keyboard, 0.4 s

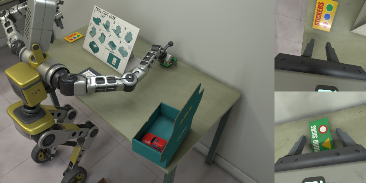R 202 1020 1301, 45 75 49, 74 0 -68, 92. L -537 902 1536, 9 99 11, 73 1 -68, 35. Base. Camera 1818, 0 71 71, 100 1 0

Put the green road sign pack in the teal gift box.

R> f2 q1 x36
